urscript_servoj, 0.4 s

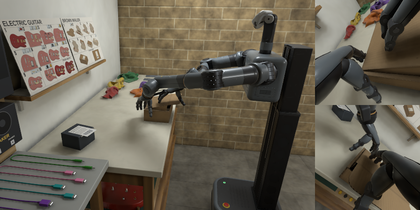R joints 70 31 -77 107 31 -81 87, 558 88 946, 9 2 -100, 99 13 9, 96, tips 17 -32 112, 31 121 113, 6 121 116, -20 122 111. L joints 76 53 -82 74 112 -39 -24, 701 146 904, -2 -7 -100, -63 77 -4, 96, tips 17 13 122, 29 -105 124, 6 -107 124, -18 -107 121. Torso joints 645. Base. Camera 364 1425 1465, 19 -91 -37, -98 -21 2
servoj([1.2182, 0.5441, -1.3510, 1.8729, 0.5396, -1.4150, 1.5247]) # right
rq_move(0) # right
set_thumb([0.017, -0.032, 0.112]) # right
set_index([0.031, 0.121, 0.113]) # right
set_middle([0.006, 0.121, 0.116]) # right
set_ring([-0.020, 0.122, 0.111]) # right
servoj([1.3277, 0.9208, -1.4362, 1.2958, 1.9573, -0.6889, -0.4267]) # left
rq_move(0) # left
set_thumb([0.017, 0.013, 0.122]) # left
set_index([0.029, -0.105, 0.124]) # left
set_middle([0.006, -0.107, 0.124]) # left
set_ring([-0.018, -0.107, 0.121]) # left
set_torso([0.645])
set_base([0.000, 0.000, 0.0000])

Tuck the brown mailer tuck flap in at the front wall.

servoj([1.1486, 0.5350, -1.5011, 1.8632, 0.2176, -1.3663, 1.6931]) # right
set_thumb([0.017, -0.038, 0.102]) # right
set_index([0.032, 0.130, 0.106]) # right
set_middle([0.006, 0.131, 0.108]) # right
set_ring([-0.021, 0.130, 0.104]) # right
servoj([1.3237, 0.9244, -1.4320, 1.2994, 1.9624, -0.6927, -0.4396]) # left
set_middle([0.006, -0.106, 0.124]) # left
set_base([0.000, 0.000, 0.0006])
